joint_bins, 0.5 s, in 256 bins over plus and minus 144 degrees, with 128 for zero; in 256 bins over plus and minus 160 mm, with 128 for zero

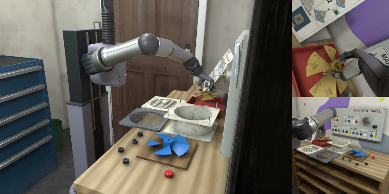R joints 112 2 63 84 -103 -48 70, 539 163 97, 4 2 -100, 92 39 4, 31, tips 14 17 104, 20 60 105, 6 60 105, -9 36 47. Torso joints 697. Base. Camera 717 -1015 463, -39 86 -33, 91 41 0

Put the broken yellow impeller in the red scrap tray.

127 127 128 125 129 128 126 49 128 128 128 128 128 128 128 128 128 128 128 128 128 128 128 128
